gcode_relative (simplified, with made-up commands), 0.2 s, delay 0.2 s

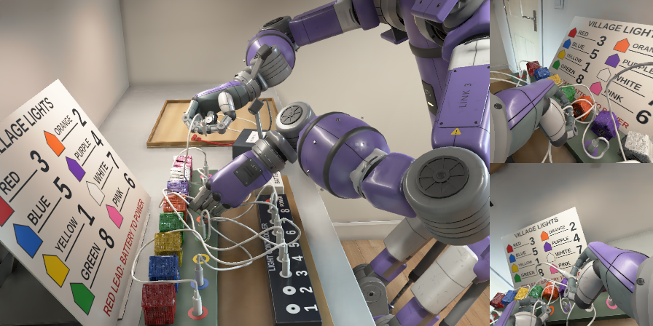R 503 59 160, 20 79 -58, 97 -25 0, 0, tips 18 36 105, 19 55 108, 7 45 63, -10 43 56. L 510 171 70, 57 -38 -73, -53 -85 2, 0, tips 16 -35 106, 19 -56 109, 6 -45 63, -10 -43 56. Base. Camera 464 893 465, -4 -92 -40, -100 5 -1

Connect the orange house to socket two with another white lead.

T2 G91 G1 X-0.1 Y-0.5 Z-2.1 A0.0 B0.0 C0.0 S0.5
